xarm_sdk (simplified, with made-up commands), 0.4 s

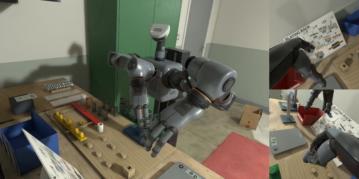R 479 371 1114, -15 15 -98, 71 70 0, 28, tips 16 22 124, 25 67 125, 6 67 125, -13 41 58. L 560 532 1173, 0 -26 -97, -100 1 0, 96, tips 17 13 122, 29 -106 123, 6 -107 125, -18 -107 121. Camera 898 807 1486, -59 -72 -38, -79 61 6
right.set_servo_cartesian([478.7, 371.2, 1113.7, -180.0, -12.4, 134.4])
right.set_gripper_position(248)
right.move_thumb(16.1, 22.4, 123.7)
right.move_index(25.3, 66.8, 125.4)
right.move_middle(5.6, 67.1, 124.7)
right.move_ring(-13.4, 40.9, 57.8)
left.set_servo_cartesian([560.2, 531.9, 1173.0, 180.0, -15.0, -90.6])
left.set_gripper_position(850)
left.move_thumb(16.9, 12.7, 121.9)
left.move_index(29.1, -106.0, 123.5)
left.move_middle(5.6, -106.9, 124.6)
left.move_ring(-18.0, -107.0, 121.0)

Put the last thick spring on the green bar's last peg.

right.set_servo_cartesian([389.4, 376.8, 1122.8, -180.3, -13.0, 123.2])
right.set_gripper_position(119)
right.move_thumb(18.4, 41.8, 119.2)
right.move_index(24.3, 55.1, 122.4)
right.move_middle(5.6, 58.4, 121.7)
right.move_ring(-13.3, 41.4, 57.2)
left.set_servo_cartesian([560.3, 530.9, 1173.3, 180.0, -14.9, -90.6])
